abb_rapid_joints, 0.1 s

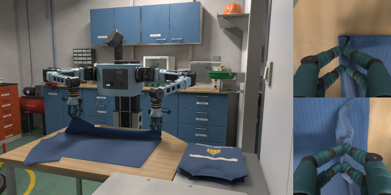R joints 91 45 -96 115 -89 86 70, 404 -135 131, -5 0 -100, -100 0 5, 0, tips 18 -4 128, 19 8 132, -19 5 131, -19 -8 129. L joints 103 98 -121 132 -102 80 35, 306 361 72, -5 0 -100, 100 0 -5, 0, tips 19 8 131, 19 -7 132, -19 -1 130, -19 14 130. Torso joints 713. Base. Camera 1672 752 493, -94 -31 -16, -32 95 0
T_ROB_R: MoveAbsJ [90.6,45.3,-96.0,115.2,-89.5,85.7,69.8], vmax, fine, tool0;
T_ROB_R: g_MoveTo 0.0;
T_ROB_R: Set_thumb [18.4,-4.5,128.0];
T_ROB_R: Set_index [18.6,7.6,132.3];
T_ROB_R: Set_middle [-18.6,4.6,131.0];
T_ROB_R: Set_ring [-18.6,-8.3,128.5];
T_ROB_L: MoveAbsJ [103.5,98.1,-121.5,131.9,-102.3,80.1,35.4], vmax, fine, tool0;
T_ROB_L: g_MoveTo 0.0;
T_ROB_L: Set_thumb [18.6,8.2,131.1];
T_ROB_L: Set_index [18.6,-7.3,131.6];
T_ROB_L: Set_middle [-18.6,-0.6,129.7];
T_ROB_L: Set_ring [-18.6,14.3,130.0];
Set_torso [712.7];
Set_base [0.0,0.0,0.0];

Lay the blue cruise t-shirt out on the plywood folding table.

T_ROB_R: MoveAbsJ [88.1,41.3,-96.5,105.2,-86.9,86.0,63.6], vmax, fine, tool0;
T_ROB_R: Set_thumb [18.7,19.4,112.5];
T_ROB_R: Set_index [18.6,-35.0,95.1];
T_ROB_R: Set_middle [-18.6,-35.2,95.9];
T_ROB_R: Set_ring [-18.6,27.0,101.4];
T_ROB_L: MoveAbsJ [103.3,89.5,-121.5,124.2,-96.2,80.9,35.1], vmax, fine, tool0;
T_ROB_L: g_MoveTo 0.1;
T_ROB_L: Set_thumb [18.6,-22.4,110.3];
T_ROB_L: Set_index [18.6,34.6,95.7];
T_ROB_L: Set_middle [-18.6,35.0,97.0];
T_ROB_L: Set_ring [-18.6,-24.7,102.1];
Set_base [0.3,0.0,0.0];
